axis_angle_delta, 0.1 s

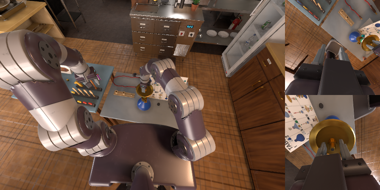R 501 6 345, 0 0 -100, -97 26 0, 44. L 376 316 581, 14 4 -99, 37 -93 1, 46. Base. Camera 9 4 1115, 49 2 -87, 4 -100 0

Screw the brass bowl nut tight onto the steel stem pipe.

right position: 0.0 0.0 0.0; rotation: 0.00 0.00 1.00 28.3; gripper: 4.5
left position: 0.0 0.0 0.0; gripper: 4.6
base: 0.0 0.0 0.0
